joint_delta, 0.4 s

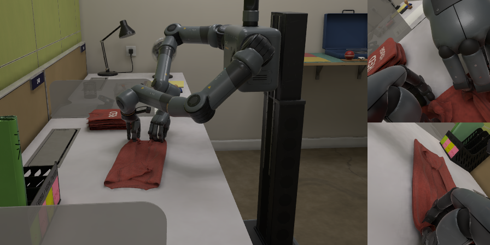R joints 78 61 -108 116 -148 19 -125, 413 -53 766, 5 6 -100, 56 82 8, 2, tips 19 45 117, 25 60 122, 6 67 123, -14 68 121. L joints 44 18 -51 81 69 -70 -47, 529 -65 769, 0 5 -100, 14 99 5, 30, tips 17 -24 123, 26 -70 125, 6 -71 124, -15 -69 121. Torso joints 632. Base. Camera 542 1663 1364, -13 -95 -29, -99 13 0

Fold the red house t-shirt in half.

R501494499493503498500498t500506499i499491498m500493499r500492500 L496502502496504502491491t500497501i500505500m500507500r500504500
